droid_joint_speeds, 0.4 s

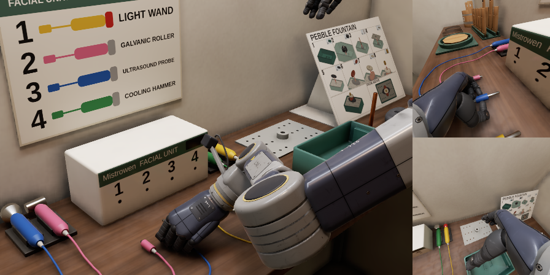R joints 23 104 -61 85 65 -107 105, 554 -73 386, 19 37 -91, 74 -66 -12, 96, tips 15 -12 123, 21 106 124, 4 106 125, -13 107 122, -28 104 102. L joints 58 64 -109 90 16 -83 151, 536 365 -3, 50 0 -87, -1 -100 -1, 7, tips 18 -29 106, 18 -57 108, 6 -43 74, -10 -40 66, -21 -39 60. Torso joints 613. Base. Camera -75 836 572, 67 -61 -42, -68 -74 0

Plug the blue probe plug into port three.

[0.00, 0.00, 0.00, 0.01, 0.00, 0.00, 0.00, 0.00, 0.000, 0.000, 0.000, 0.000, 0.000, 0.000, 0.000, 0.000, 0.000, 0.000, 0.000, 0.000, 0.000, 0.000, 0.000, 0.02, 0.04, 0.05, 0.08, 0.04, -0.06, -0.04, 1.00, 0.004, -0.029, -0.008, 0.005, 0.018, -0.012, 0.000, 0.000, -0.008, 0.000, 0.000, -0.008, 0.001, 0.000, -0.007, 0.000, 0.000, 0.000, 0.000]
